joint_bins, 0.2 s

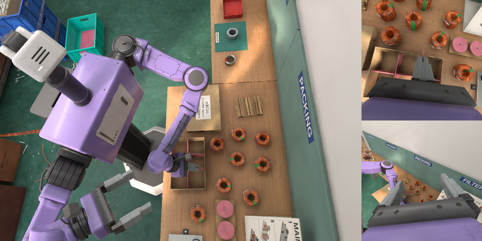R joints 146 97 83 133 111 65 -39, 377 -206 581, 58 76 -29, 81 -51 29, 94. L joints 80 2 75 103 5 122 83, 420 -53 120, 56 21 -81, 34 -94 0, 2. Torso joints 813. Base. Camera 582 -177 1165, -26 27 -92, 92 35 -16

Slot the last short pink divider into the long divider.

128 127 128 128 128 128 129 255 126 128 127 127 127 126 129 0 128 128 128 128
